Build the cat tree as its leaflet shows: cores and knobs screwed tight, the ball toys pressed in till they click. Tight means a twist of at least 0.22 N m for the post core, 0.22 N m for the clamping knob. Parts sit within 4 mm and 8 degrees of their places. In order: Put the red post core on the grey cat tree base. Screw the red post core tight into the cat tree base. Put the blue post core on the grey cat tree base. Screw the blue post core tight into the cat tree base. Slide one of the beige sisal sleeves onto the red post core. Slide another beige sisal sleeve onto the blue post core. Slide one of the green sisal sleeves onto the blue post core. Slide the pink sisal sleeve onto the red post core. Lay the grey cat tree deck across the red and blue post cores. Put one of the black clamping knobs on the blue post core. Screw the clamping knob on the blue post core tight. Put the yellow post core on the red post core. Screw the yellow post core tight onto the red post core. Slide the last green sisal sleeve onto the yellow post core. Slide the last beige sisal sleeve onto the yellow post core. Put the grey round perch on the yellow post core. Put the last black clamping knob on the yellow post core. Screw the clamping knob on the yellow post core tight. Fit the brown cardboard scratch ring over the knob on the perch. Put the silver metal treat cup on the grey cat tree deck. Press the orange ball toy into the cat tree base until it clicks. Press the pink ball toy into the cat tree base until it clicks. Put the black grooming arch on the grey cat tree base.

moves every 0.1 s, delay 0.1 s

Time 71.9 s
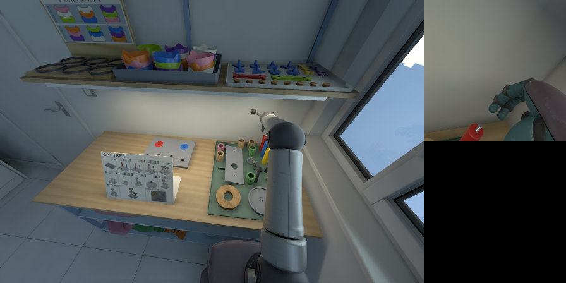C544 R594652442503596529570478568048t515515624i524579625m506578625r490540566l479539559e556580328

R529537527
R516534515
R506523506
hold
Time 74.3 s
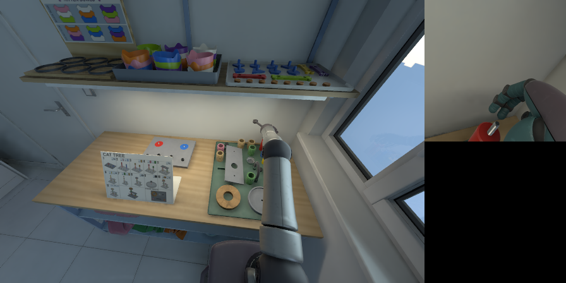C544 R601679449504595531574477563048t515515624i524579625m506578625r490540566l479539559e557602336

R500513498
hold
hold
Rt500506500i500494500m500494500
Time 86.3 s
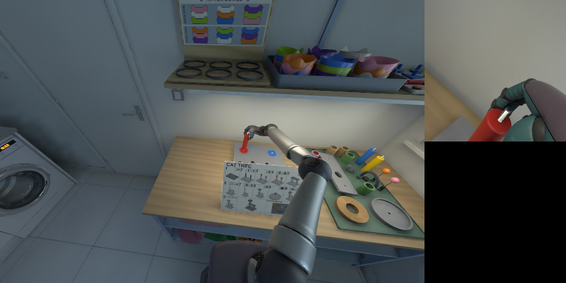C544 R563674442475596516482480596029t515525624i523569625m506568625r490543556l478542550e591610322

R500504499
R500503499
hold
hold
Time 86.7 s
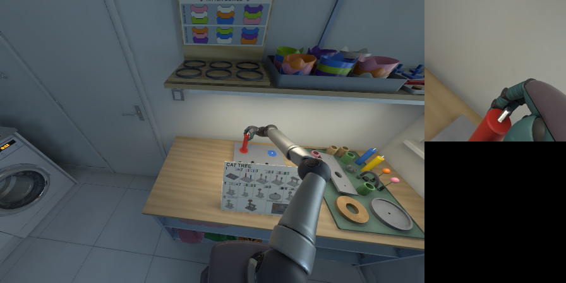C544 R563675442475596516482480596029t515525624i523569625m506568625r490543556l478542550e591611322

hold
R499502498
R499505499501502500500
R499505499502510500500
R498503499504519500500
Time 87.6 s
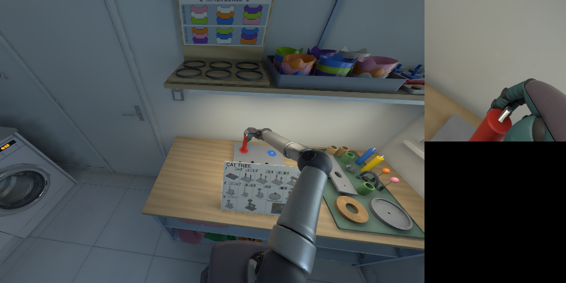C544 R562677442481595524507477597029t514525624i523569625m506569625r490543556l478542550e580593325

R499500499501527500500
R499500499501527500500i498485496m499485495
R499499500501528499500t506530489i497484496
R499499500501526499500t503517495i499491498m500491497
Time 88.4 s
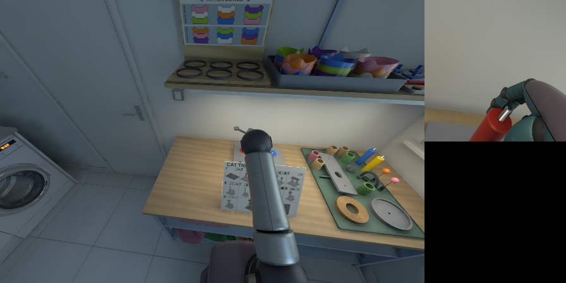C544 R563677442494595531552477582032t513524624i525571625m506571625r490543556l478542550e534585332

R499492501492504495500t502493500i499505500m500505500r500498504l500499503e496503501
R499489502487504492500i499502500m500502500r501497505l501498506e502503501
R499488502484504490500t501499500r500499506l501499504e504507503
R504488498485503491500e504506503
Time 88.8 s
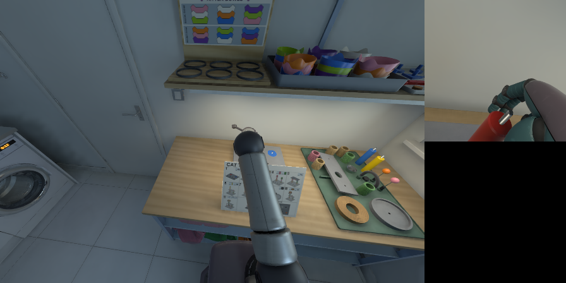C544 R562675442501597523556480581046t514516624i524577625m506577625r490540560l478540555e530587332

R513492491t501501501r500500504l500500502e506499500
R520496490494498497500r500500502e514495499
R522498500498493499500r500500502e527500502
R514499512499488499500l500500502e535507505
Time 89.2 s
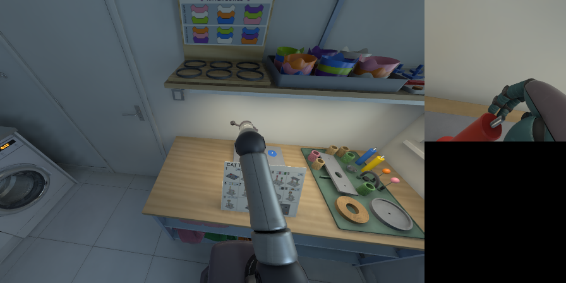C544 R566673440508599512555486582044t515517625i524576625m506576625r490541565l478540557e534586332

R498498519500484500500e530510505
R481499519500482500500e522511505
R469498516501482500500l501499501e514508503
R464499510501482500500e511503501
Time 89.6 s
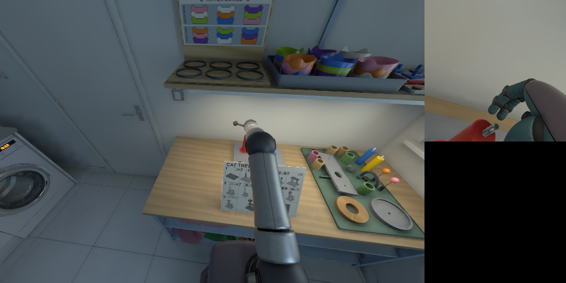C544 R566674445506599512541487590050t508512624i524576625m506576625r490541566l478540559e542589334

R465499498501482501500t509509500e510491496
R475500485501482501500t509512499e515480490
R489500471501482501500t503505499e527472485
R503502468500482500500t499500500r500499501
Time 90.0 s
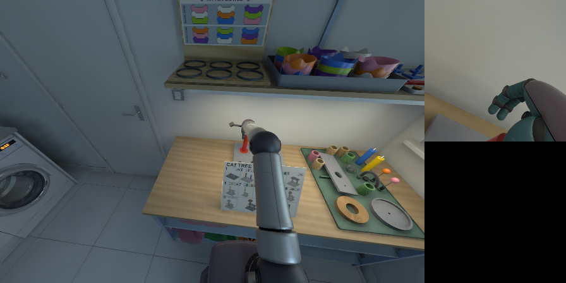C544 R556673445504599514523486596043t517519624i524576625m506576625r490541565l479539560e546584331

R519502474500482500500
R531502484500482500500t498498500
R539501493500482501500t499499500
R541500501500482501500m498494499
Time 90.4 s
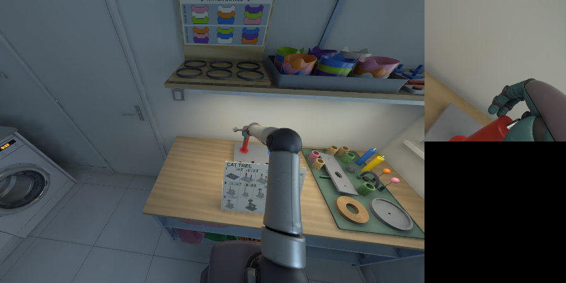C544 R561673439502599514503485599047t515518624i524576625m508583626r490540566l479539560e565582327

R534499513500482501500m498491499
R523499521500485501500i499494500
R506499525500490501500i499494500m500499500
R490500521i500499500m501501500
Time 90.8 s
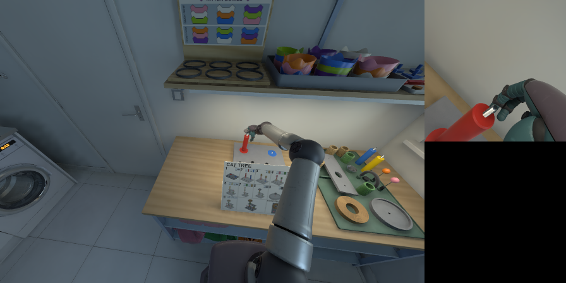C544 R569673443498599514485486598043t515517624i524576625m506575625r490540566l479539560e578596327

R476500511m501502500
R468499501
R464499495
R463499489
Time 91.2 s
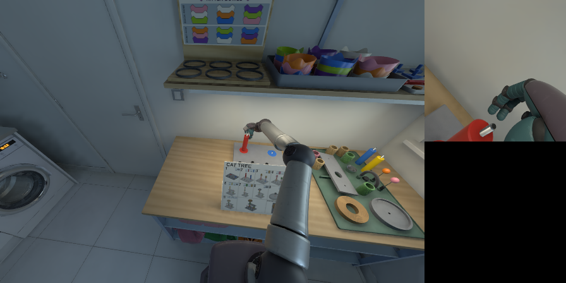C544 R564673447498599514482486597047t508514624i524576625m507576625r490540566l479539560e574597329

R467500482t510506501
R480500477t511511501
R498500473t504506500
R514501474500500500500t499501500
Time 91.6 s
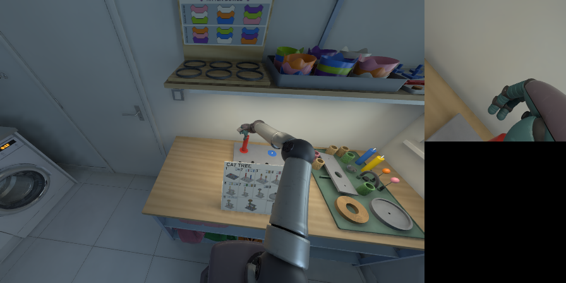C544 R555673442498599514482486597044t517518625i524576625m507576625r490540566l479539560e573589327

R527501484
R534501494
R538501502t499499500
R539501508m498494500
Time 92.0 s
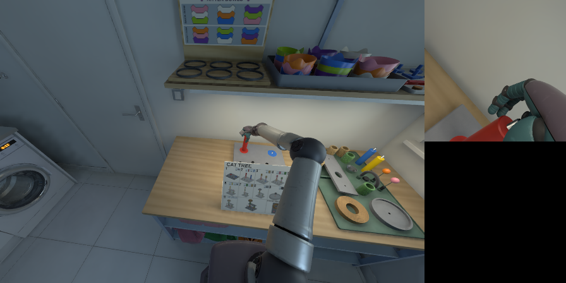C544 R561673438498599514482485597047t515518625i524576625m508583626r490540566l479539560e579589324

R532501514m498491499
R520500520i498493500
R503499524i498494500m500499500
R487499521i500499500m500501500
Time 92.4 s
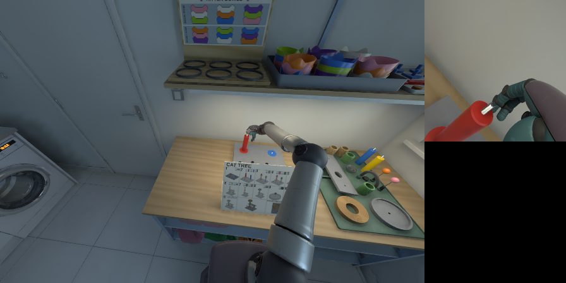C544 R570674443498599514482486597043t515517625i524576626m506575625r490540566l479539560e579597327

R474500511
R468499501
R464499495
R463499490t505502500
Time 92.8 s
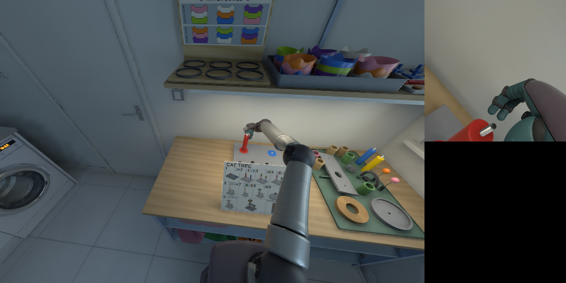C544 R564674447498599514482486597047t508514624i524576626m506576625r490540566l479539560e574597329

R467500483t510506500
R480500477t511511500
R498500472
R514501474t500501500e519486486
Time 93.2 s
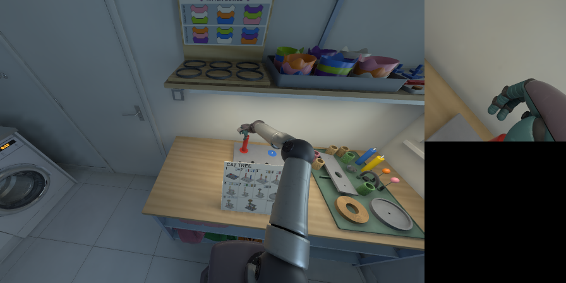C544 R555673442498599514482486597043t517518624i524576626m506576625r490540566l479539560e573589327

R527501484t498499500
R535501494
R539501502m500499500r500500499
R540501507
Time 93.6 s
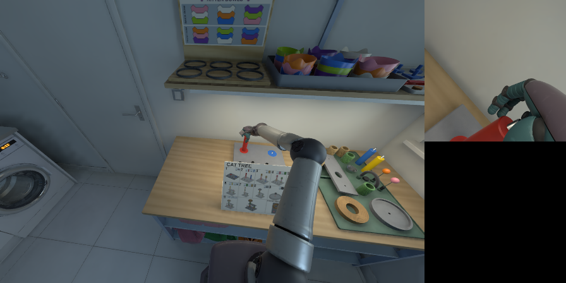C544 R561673438498599514482485597047t516518624i524576626m507583626r490540566l479539560e579590324

R532500514m499491499
R520500520i498493499
R503499524i498494499m500499500
R487500521i499499500m500501500
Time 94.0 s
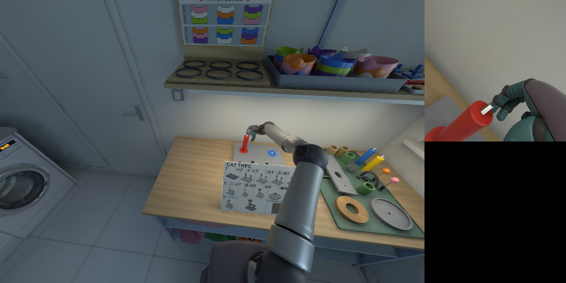C544 R570674443498599514482486597043t516518624i524576625m506575625r490540566l479539560e580598327

R475500511i500501500
R468499501
R464499495
R463499490
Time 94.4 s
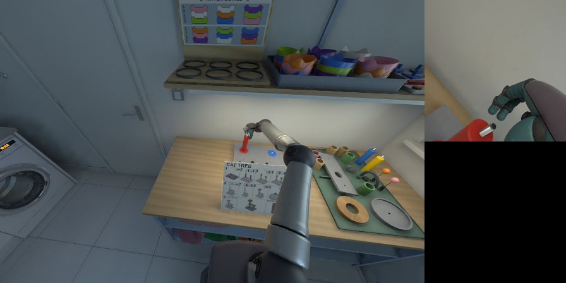C544 R565674447498599514482486597046t510516624i523576625m506576625r490540566l479539560e576599329

R467500483t510506501
R477500480t511511501
Rt504506500
Rt499501500r500500501
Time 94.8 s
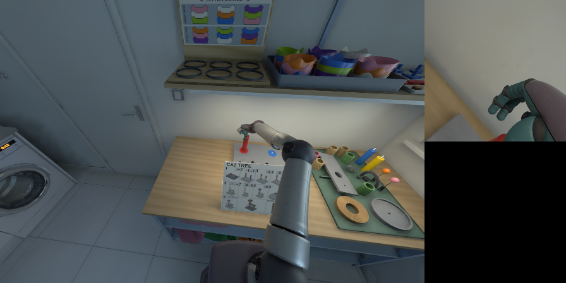C544 R555674443498599514482486597044t517518625i523576625m506576625r490540565l479539560e573591328

R500499495t498499500
hold
Rt499499500
hold
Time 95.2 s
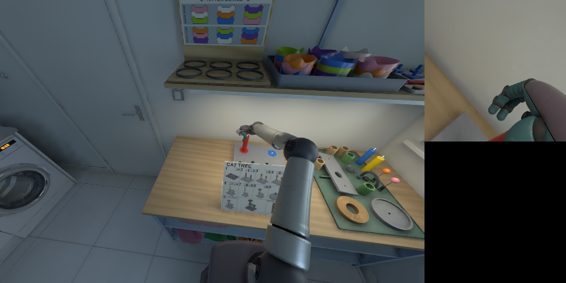C544 R554674441498599514482486597044t516518624i523576625m506576625r490540566l479539560e573590327

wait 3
R501500499
hold
hold
R508499490
R516499484
R526499485
R534501492
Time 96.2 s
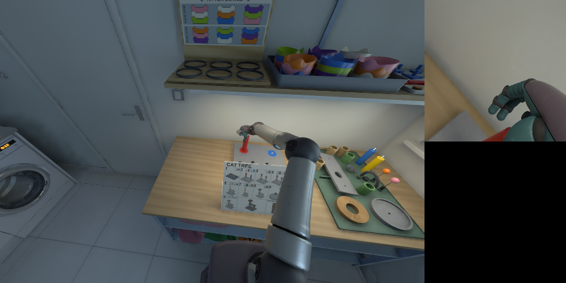C544 R557673439498599514482486597044t515517624i523576625m506576625r490540566l479539560e576588325

R537501500
R541501505
R534500511m499490498
R525500518i498492500m499492499
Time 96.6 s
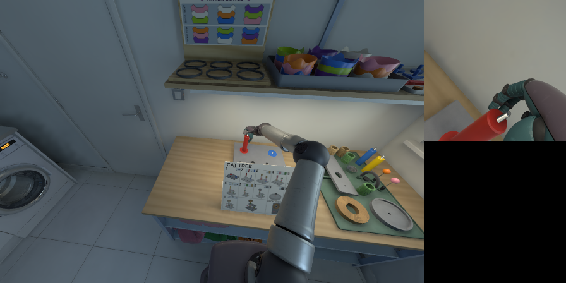C544 R567674439498599514482486597049t515517624i525584625m506578625r490540566l479539560e582593324

R507499523i499492500m500499500
R491499524i500498500
R479499515m500502500
R470499505i500501500
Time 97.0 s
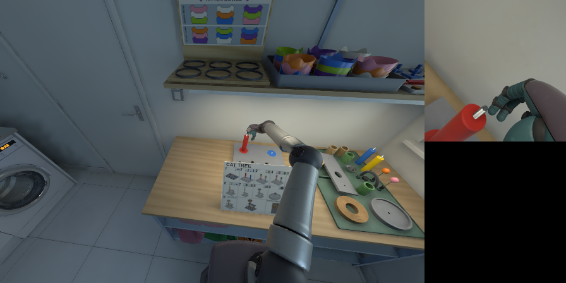C544 R569674446497599514482486597043t515517624i524575625m506575625r490540566l479539560e578600328

R466499497m500501500
R463499492
R466499486500500501500t507503500
R473500479t510508500
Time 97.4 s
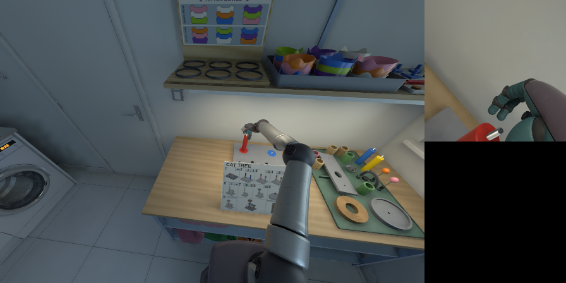C544 R561674446498599514482486597051t507510624i524576625m506576625r490540566l479539560e574597329

R491499474t508511500
R507501472t501503500e516481485
R522501480t499500500e522494487
R531501491t498498500e524508491
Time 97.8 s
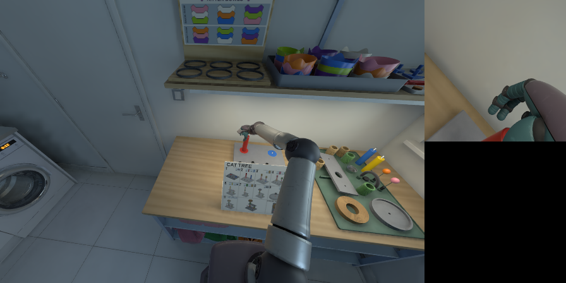C544 R556674440498599514482486597042t517519624i524576625m506576625r490541566l479539560e575589326

R537501499
R541501504
R535501511m499491499
R526500518m499492499
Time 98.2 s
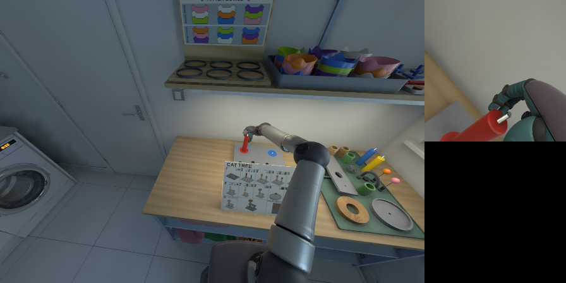C544 R566674439497599514482486597049t516517624i525583626m506579625r490540566l479539560e583594323

R509500522i499492500m500498500
R492499522i500498500m500501500
R479500513
R471499504i500501500
